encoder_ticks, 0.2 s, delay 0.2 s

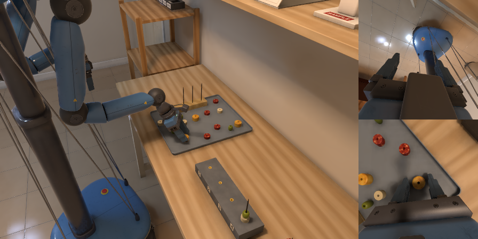R joints 10 -20 109 -18 -65 -141, 388 -333 34, 36 -35 -87, -70 -71 -1, 48. L joints 4 -43 144 0 -102 -4, 180 222 132, 0 0 -100, 0 -100 0, 94. Torso joints 816. Base. Camera -166 -1077 816, 46 65 -60, 80 -60 -4
2160,1826,3292,1843,1304,445,48,2090,1563,3688,2048,893,2006,94,816,0,0,2048

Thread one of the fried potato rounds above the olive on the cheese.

2162,1830,3276,1842,1317,446,30,2090,1563,3688,2048,893,2006,94,816,0,0,2048
